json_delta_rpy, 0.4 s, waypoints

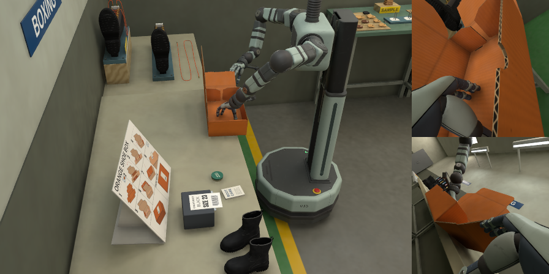R 409 -106 830, 31 69 -66, 27 60 76, 81, tips 13 -10 103, 18 89 104, 3 89 105, -11 90 102. L 453 238 791, 2 -1 -100, -74 68 -2, 81, tips 13 12 102, 17 -89 104, 3 -98 104, -10 -90 102. Base. Camera 482 1931 1890, 4 -81 -58, -100 -4 -1

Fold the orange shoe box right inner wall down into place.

{"right": {"position": {"x": 10.6, "y": 33.9, "z": 34.2}, "rotation": {"roll": 1.3, "pitch": -0.5, "yaw": 0.8}, "thumb": {"thumb_x": 0.0, "thumb_y": 0.9, "thumb_z": 0.3}, "index": {"index_x": -1.1, "index_y": 0.9, "index_z": -0.6}, "middle": {"middle_x": 0.0, "middle_y": 0.3, "middle_z": -0.2}, "ring": {"ring_x": 0.1, "ring_y": 0.3, "ring_z": 0.0}}, "left": {"position": {"x": -3.4, "y": 2.5, "z": -8.8}, "rotation": {"roll": 0.7, "pitch": 1.3, "yaw": -0.1}, "grip": 0.95, "thumb": {"thumb_x": 1.0, "thumb_y": -8.8, "thumb_z": 2.8}, "index": {"index_x": 0.0, "index_y": -1.0, "index_z": 0.0}, "middle": {"middle_x": 1.0, "middle_y": 14.2, "middle_z": 2.7}, "ring": {"ring_x": 0.1, "ring_y": -0.2, "ring_z": 0.0}}, "base": {"forward": -0.1, "left": 0.0, "turn_left": 0.0}}
